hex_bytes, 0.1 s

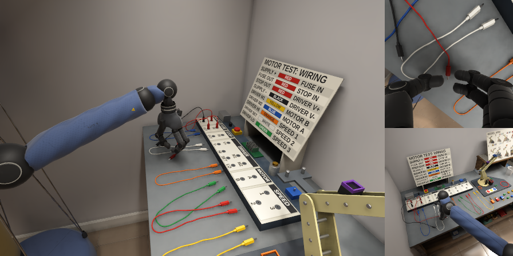R -90 488 723, 2 100 -3, 84 -3 -55, 19, tips 0 -22 158, 15 20 160, -15 20 160. Base. Camera 538, 0 47 88, 100 0 0

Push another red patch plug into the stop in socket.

8357FE86E800800800DF7800800800800800800800800800800800800
